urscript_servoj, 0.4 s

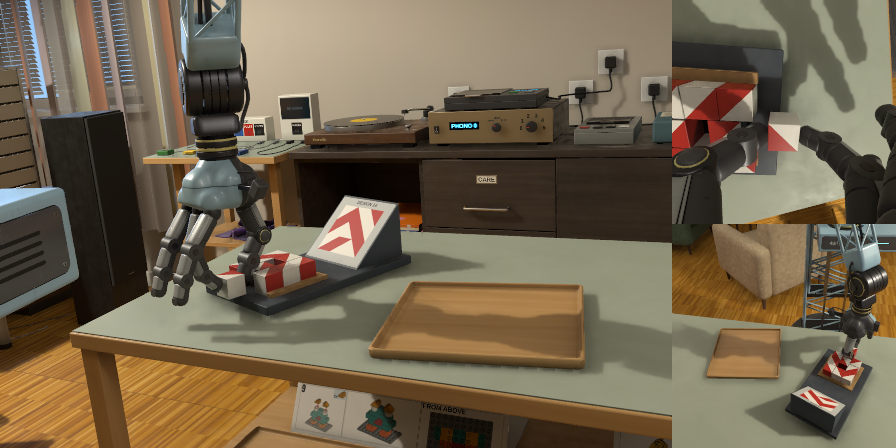R joints 28 45 32 118 -44 31 -114, 620 -14 54, -3 2 -100, -87 49 3, 28, tips 0 -27 176, 30 100 173, 0 24 178, -30 100 174. Torso joints 527. Camera -309 -526 380, 91 33 -25, 32 -94 -9
servoj([0.4927, 0.7910, 0.5634, 2.0573, -0.7754, 0.5451, -1.9894])
rq_move(208)
set_thumb([0.000, -0.027, 0.176])
set_index([0.030, 0.100, 0.173])
set_middle([0.000, 0.024, 0.178])
set_ring([-0.030, 0.100, 0.174])
set_torso([0.527])

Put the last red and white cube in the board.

servoj([0.5016, 0.8083, 0.5667, 2.0234, -0.7718, 0.5625, -2.0107])
rq_move(233)
set_thumb([0.000, -0.023, 0.175])
set_middle([0.000, 0.018, 0.176])
